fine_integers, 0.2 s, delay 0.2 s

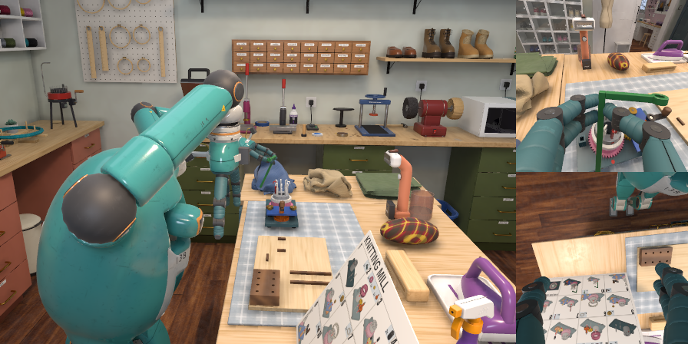R 307 -257 1220, 1 0 -100, 0 100 0, 126, tips 0 -75 146, 12 74 147, -12 74 147. L 348 564 1093, 90 -20 -40, -21 -98 1, 1, tips 0 8 144, 12 -9 146, -12 -9 146. Base. Camera 435 -989 1540, -9 95 -30, 100 9 1
30670,-25725,121951,35,31360,59,12610,0,-7490,14558,1151,7365,14673,-1151,7366,14673,34809,56433,109285,25107,-2523,16494,54,0,849,14412,1152,-917,14611,-1152,-913,14613,0,0,0

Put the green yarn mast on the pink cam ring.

30668,-25729,121862,33,31378,54,12610,0,-7487,14559,1152,7361,14675,-1151,7361,14675,34932,56658,108975,25455,-2297,16397,0,0,-3053,11308,1152,2572,12311,-1152,2585,12217,-9,-1,-1
